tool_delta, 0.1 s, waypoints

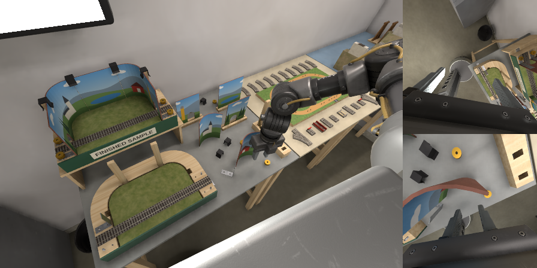R 236 664 411, 0 100 0, 97 0 26, 38. L -478 268 25, 1 100 0, 21 0 98, 110. Base. Head -23 52. Camera 766, 0 79 62, 100 0 0

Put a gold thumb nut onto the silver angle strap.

R505531518500501490500 L500501501501500500500 B500500500 E505500
